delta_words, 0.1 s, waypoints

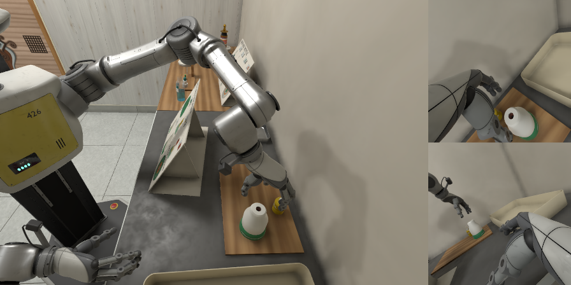R -220 587 242, 65 39 65, 75 -14 -65, 104, tips 9 -10 133, 25 112 135, 7 113 135, -11 113 131. L 153 486 321, 0 100 0, -96 0 28, 83, tips 11 -2 134, 26 -101 135, 6 -101 135, -11 -44 71. Camera 668, 3 67 75, 100 -4 0

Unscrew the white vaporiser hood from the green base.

R near 1t500500500i500500500m500500500r500500500 L down 10 near 1 cw 3 close 10t501494500i500506500m500506500r500500500
